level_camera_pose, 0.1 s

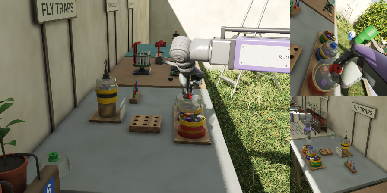R 164 339 1106, 4 100 8, 46 -9 88, 19, tips 15 29 121, 25 63 123, 6 64 123, -8 28 65, -17 31 57. Base. Camera 521, 0 30 95, 100 0 0
R541585526504600508546491588019t500500500i500500500m500500500r500500500l500500500 B500500500

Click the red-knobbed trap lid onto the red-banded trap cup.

R546587528507599511552487584004t502520493i498490497m499489496r500500499l501500501
